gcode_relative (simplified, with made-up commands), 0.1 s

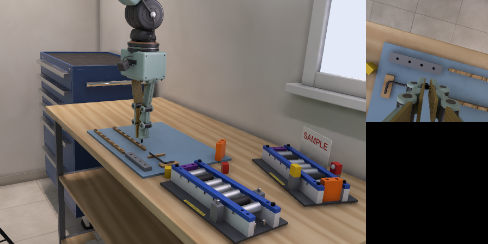R 919 -20 95, 1 0 -100, -12 99 0, 8. Base. Camera 421 -951 429, 55 79 -27, 83 -56 6

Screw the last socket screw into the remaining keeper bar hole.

G91 G1 X0.3 Y-24.0 Z2.3 A0.0 B-0.1 C6.8 S0.0
